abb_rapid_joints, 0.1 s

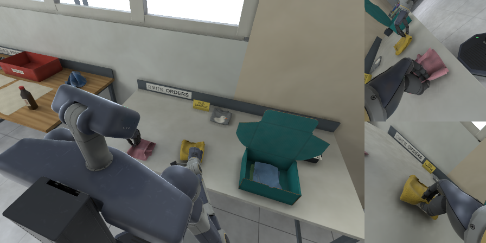R joints 87 32 -113 113 0 -42 33, 494 -149 36, 41 9 -91, 89 19 42, 2, tips 15 40 123, 21 57 125, 4 58 125, -13 53 122, -28 55 109. L joints 57 50 -67 80 82 -93 -76, 459 229 29, 0 -1 -100, 0 100 -1, 2, tips 16 -41 122, 21 -58 125, 4 -58 124, -12 -56 122, -27 -58 109. Torso joints 547. Base. Camera -185 -298 923, 71 23 -66, 34 -94 4
T_ROB_R: MoveAbsJ [86.8,32.0,-112.5,112.9,0.4,-41.9,33.1], vmax, fine, tool0;
T_ROB_R: g_MoveTo 2.5;
T_ROB_R: Set_thumb [15.3,39.6,123.0];
T_ROB_R: Set_index [21.1,56.7,124.8];
T_ROB_R: Set_middle [3.7,57.5,124.9];
T_ROB_R: Set_ring [-12.9,53.0,121.9];
T_ROB_R: Set_little [-27.8,54.9,109.0];
T_ROB_L: MoveAbsJ [57.1,49.7,-66.6,80.0,82.3,-92.5,-75.8], vmax, fine, tool0;
T_ROB_L: g_MoveTo 1.7;
T_ROB_L: Set_thumb [16.1,-41.1,122.0];
T_ROB_L: Set_index [21.1,-57.8,124.7];
T_ROB_L: Set_middle [4.3,-57.8,124.4];
T_ROB_L: Set_ring [-12.4,-56.2,121.6];
T_ROB_L: Set_little [-27.4,-57.9,109.5];
Set_torso [546.7];
Set_base [0.0,0.0,0.0];

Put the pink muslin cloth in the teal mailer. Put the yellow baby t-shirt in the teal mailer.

T_ROB_R: MoveAbsJ [83.6,32.6,-109.0,113.7,2.7,-44.8,32.2], vmax, fine, tool0;
T_ROB_R: g_MoveTo 0.0;
T_ROB_R: Set_thumb [15.5,45.4,121.0];
T_ROB_R: Set_index [20.8,53.1,123.7];
T_ROB_R: Set_middle [3.9,56.3,124.3];
T_ROB_R: Set_ring [-12.8,53.6,121.6];
T_ROB_R: Set_little [-27.9,54.9,109.0];
T_ROB_L: MoveAbsJ [56.7,50.2,-66.2,80.6,82.7,-93.0,-74.7], vmax, fine, tool0;
T_ROB_L: g_MoveTo 0.0;
T_ROB_L: Set_thumb [16.2,-42.7,121.8];
T_ROB_L: Set_index [21.1,-55.3,123.6];
T_ROB_L: Set_middle [4.3,-56.1,124.3];
T_ROB_L: Set_ring [-12.4,-55.1,121.5];
T_ROB_L: Set_little [-27.4,-56.3,109.4];
Set_base [0.0,-0.1,0.0];
